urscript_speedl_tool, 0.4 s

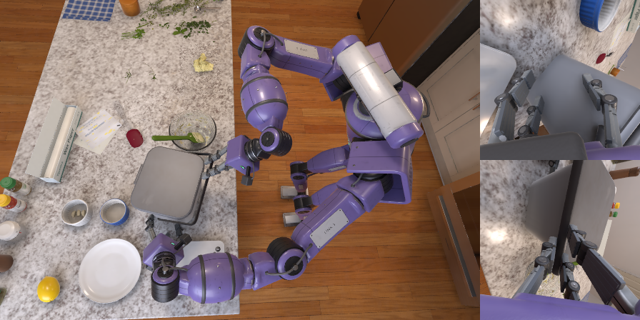R -31 807 317, -70 71 -5, -71 -69 16, 14. L -192 941 159, -24 68 70, -71 -61 35, 80. Camera 1940, 7 91 40, 100 -7 0

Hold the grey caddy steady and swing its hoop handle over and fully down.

speedl(in_tool([0.003, 0.150, -0.021, 0.37, 0.25, 0.10]), a=5) # right
rq_move(231) # right
speedl(in_tool([0.000, 0.000, -0.001, 0.00, 0.00, 0.00]), a=5) # left
rq_move(97) # left
